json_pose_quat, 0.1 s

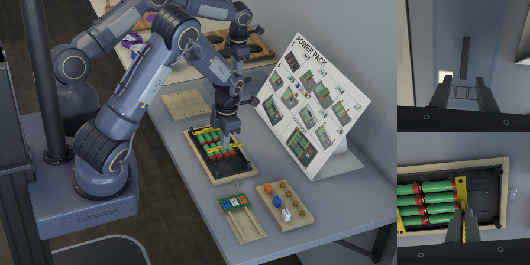R 456 -80 75, 0 -1 -100, -2 -100 1, 4. L 656 272 83, 0 0 -100, -1 -100 0, 36. Base. Camera -120 -1261 1169, 30 72 -63, 93 -37 2
{"right": {"position": [0.456, -0.080, 0.075], "rotation": [0.006, 1.000, -0.008, -0.001], "gripper": 0.004}, "left": {"position": [0.656, 0.272, 0.083], "rotation": [0.000, -1.000, 0.004, 0.002], "gripper": 0.036}, "base": [0.000, 0.000, 0.000]}

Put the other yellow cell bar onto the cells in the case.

{"right": {"position": [0.458, -0.061, 0.057], "rotation": [0.003, 1.000, -0.008, 0.000], "gripper": 0.000}}
